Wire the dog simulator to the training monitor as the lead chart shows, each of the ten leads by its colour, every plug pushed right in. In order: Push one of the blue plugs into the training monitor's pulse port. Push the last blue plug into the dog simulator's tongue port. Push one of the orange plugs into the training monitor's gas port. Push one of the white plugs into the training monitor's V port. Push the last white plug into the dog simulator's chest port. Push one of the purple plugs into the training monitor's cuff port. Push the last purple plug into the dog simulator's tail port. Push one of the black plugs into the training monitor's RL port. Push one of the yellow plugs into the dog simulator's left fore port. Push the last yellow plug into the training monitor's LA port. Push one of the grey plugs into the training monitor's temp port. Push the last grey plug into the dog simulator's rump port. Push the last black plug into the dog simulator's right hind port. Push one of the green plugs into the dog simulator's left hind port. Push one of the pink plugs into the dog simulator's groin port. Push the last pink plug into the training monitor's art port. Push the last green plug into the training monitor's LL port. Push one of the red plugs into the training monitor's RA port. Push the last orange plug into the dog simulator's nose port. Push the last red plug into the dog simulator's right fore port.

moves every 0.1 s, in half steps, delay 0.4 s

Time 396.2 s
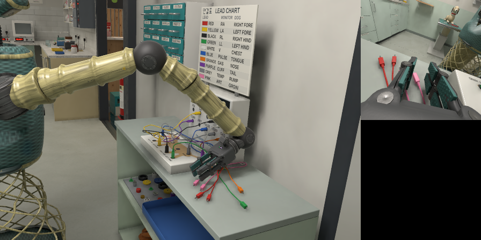C516 R523625524424541450445500584031e476525534

R498508502
R498508500
R500508500
R500510500
R500510502
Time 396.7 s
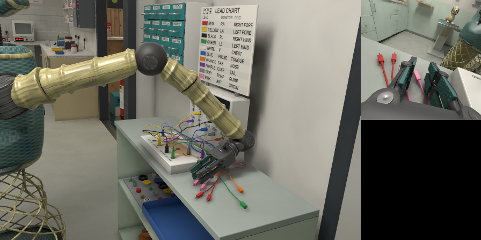C516 R523628524423540450445500584031e477527537

R500498500
hold
R498500500
hold
hold
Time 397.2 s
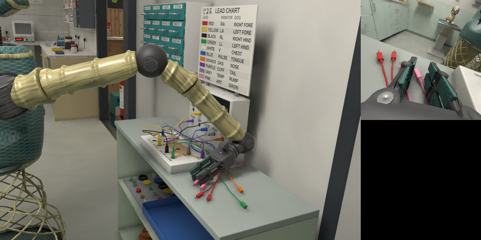C516 R523630524423540450445500584030e477528538

hold
R500500500500500500469
hold
hold
hold
hold
